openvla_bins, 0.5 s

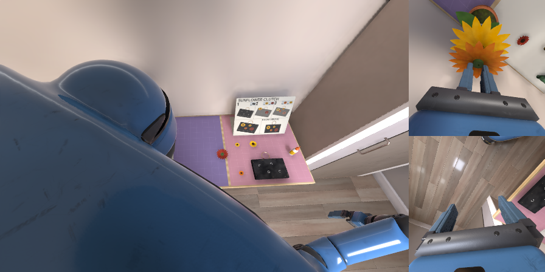R 618 392 603, 0 50 87, -71 -61 35, 94. L -495 -230 916, -22 15 96, -84 47 -27, 21. Base. Head 45 60. Camera 954, 0 -50 -87

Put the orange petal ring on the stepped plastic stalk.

128 128 128 128 128 128 255 128 137 144 128 128 128 1 128 128 128 128 128
